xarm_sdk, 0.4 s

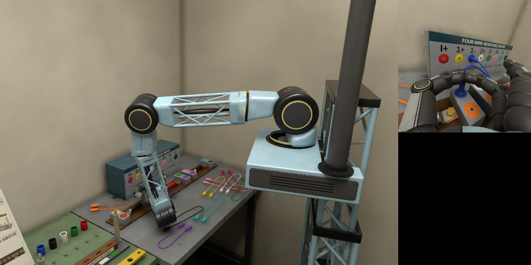R 703 -212 90, 65 -76 2, -76 -64 12, 0, tips 0 -13 159, 30 94 176, 0 7 161, -30 94 176. Base. Camera 78 1042 832, 26 -91 -32, -96 -28 1
arm.set_servo_cartesian([702.8, -212.5, 89.9, 80.6, -83.3, 49.7])
arm.set_gripper_position(0)
arm.move_thumb(0.0, -12.7, 159.3)
arm.move_index(30.3, 93.9, 176.2)
arm.move_middle(0.0, 7.3, 161.1)
arm.move_ring(-30.3, 93.9, 176.2)
base.move(0.0, 0.0, 0.0)

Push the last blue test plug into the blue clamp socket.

arm.set_servo_cartesian([699.8, -210.7, 88.7, 81.7, -83.2, 48.7])
arm.set_gripper_position(2)
arm.move_thumb(0.0, 10.4, 142.4)
arm.move_index(30.3, 93.8, 176.1)
arm.move_middle(0.0, -25.8, 133.1)
arm.move_ring(-30.3, 94.4, 176.0)
base.move(0.1, 0.0, 0.0)
